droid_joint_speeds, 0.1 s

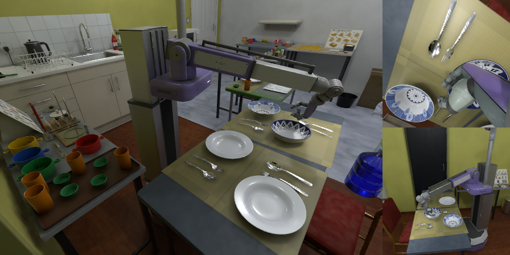R joints -15 78 262 18 -104 37, 623 253 102, -87 34 -37, 34 -14 -93, 24, tips 15 28 122, 24 67 123, 7 67 123, -9 32 78, -18 33 70. Torso joints 693. Base. Camera 564 -867 609, -41 74 -53, 89 46 -3

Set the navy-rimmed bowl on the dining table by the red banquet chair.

[0.33, 0.06, -0.048, -0.16, 0.29, 0.03, 0.74, 0.000, 0.000, 0.000, 0.000, 0.000, 0.000, 0.000, 0.000, 0.000, 0.000, 0.000, 0.000, 0.000, 0.000, 0.000, 0.000, 0.000, 0.000, 0.00]
